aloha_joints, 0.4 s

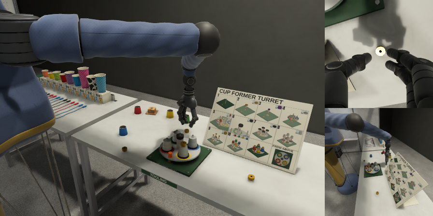R joints 88 41 -112 81 -67 2 60, 844 -359 69, -1 0 -100, 33 95 0, 32, tips 0 -28 177, 15 27 178, -15 26 178. Torso joints 843. Base. Camera -248 -944 710, 75 53 -40, 57 -82 -2
[1.540, 0.712, -1.963, 1.418, -1.168, 0.037, 1.051, 0.21, 0.000, -0.028, 0.177, 0.015, 0.027, 0.178, -0.015, 0.026, 0.178, 0.843, 0.000, 0.000, 0.000]

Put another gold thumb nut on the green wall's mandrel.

[1.508, 0.703, -1.973, 1.403, -1.126, 0.016, 1.047, 0.21, 0.000, -0.028, 0.177, 0.015, 0.027, 0.178, -0.015, 0.026, 0.178, 0.845, 0.000, 0.000, 0.000]
